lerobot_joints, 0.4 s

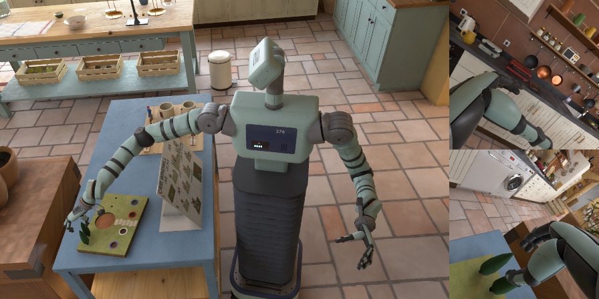R joints 8 73 -13 63 56 -49 63, 400 -738 976, 7 -12 -99, 61 -78 14, 43, tips 12 12 104, 17 67 105, 3 67 106. L joints -11 26 11 130 52 -37 86, 429 288 1144, 64 -76 -10, -76 -65 -2, 81, tips 13 10 103, 18 -89 104, 3 -89 105. Torso joints 379. Base. Camera 1043 86 2134, -70 -20 -68, -21 98 -6
{"right_j1.pos": 7.7, "right_j2.pos": 73.2, "right_j3.pos": -13.4, "right_j4.pos": 63.1, "right_j5.pos": 55.9, "right_j6.pos": -49.2, "right_j7.pos": 63.4, "right_grip.pos": 53, "right_thumb_x.pos": 12.5, "right_thumb_y.pos": 11.8, "right_thumb_z.pos": 104.1, "right_index_x.pos": 17.5, "right_index_y.pos": 66.7, "right_index_z.pos": 105.1, "right_middle_x.pos": 3.4, "right_middle_y.pos": 67.4, "right_middle_z.pos": 105.6, "left_j1.pos": -11.4, "left_j2.pos": 26.2, "left_j3.pos": 10.8, "left_j4.pos": 130.1, "left_j5.pos": 52.1, "left_j6.pos": -37.2, "left_j7.pos": 86.0, "left_grip.pos": 100, "left_thumb_x.pos": 12.7, "left_thumb_y.pos": 10.3, "left_thumb_z.pos": 103.3, "left_index_x.pos": 17.8, "left_index_y.pos": -89.0, "left_index_z.pos": 104.3, "left_middle_x.pos": 3.4, "left_middle_y.pos": -89.5, "left_middle_z.pos": 105.3, "t1.pos": 379.4, "forward.pos": 0.0, "left.pos": 0.0, "turn_left.pos": 0.0}

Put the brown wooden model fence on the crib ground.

{"right_j1.pos": -17.6, "right_j2.pos": 84.8, "right_j3.pos": -4.4, "right_j4.pos": 72.7, "right_j5.pos": 59.7, "right_j6.pos": -34.2, "right_j7.pos": 63.8, "right_grip.pos": 43, "right_thumb_x.pos": 13.0, "right_thumb_y.pos": 18.2, "right_thumb_z.pos": 103.9, "right_index_x.pos": 17.7, "right_index_y.pos": 62.0, "right_index_z.pos": 105.1, "right_middle_x.pos": 3.4, "right_middle_y.pos": 63.3, "right_middle_z.pos": 104.8, "left_j1.pos": -11.3, "left_j2.pos": 26.2, "left_j3.pos": 10.9, "left_j4.pos": 130.1, "left_j5.pos": 52.1, "left_j6.pos": -37.3, "left_j7.pos": 86.1, "left_grip.pos": 100, "left_thumb_x.pos": 12.7, "left_thumb_y.pos": 10.2, "left_thumb_z.pos": 103.3, "left_index_x.pos": 17.8, "left_index_y.pos": -89.0, "left_index_z.pos": 104.3, "left_middle_x.pos": 3.4, "left_middle_y.pos": -89.4, "left_middle_z.pos": 105.3, "t1.pos": 378.9, "forward.pos": 0.1, "left.pos": 0.0, "turn_left.pos": 0.0}
